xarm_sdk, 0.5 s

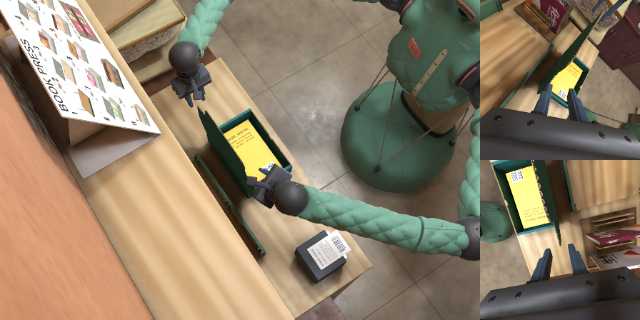R 897 -236 246, 1 14 -99, 100 0 1, 32. L 877 86 262, 2 -65 -76, -89 -36 29, 30. Base. Camera 1188 518 1776, -18 -31 -93, -84 54 -2
right.set_servo_cartesian([897.5, -236.2, 246.3, 179.4, -8.2, 90.2])
right.set_gripper_position(245)
left.set_servo_cartesian([877.4, 86.2, 262.3, 159.3, -36.0, -55.8])
left.set_gripper_position(232)
base.move(0.0, 0.0, 0.0)

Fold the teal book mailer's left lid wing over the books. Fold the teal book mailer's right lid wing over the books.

right.set_servo_cartesian([897.7, -236.1, 246.0, 179.4, -8.1, 90.2])
left.set_servo_cartesian([891.9, 111.0, 242.0, 175.7, -31.4, -79.1])
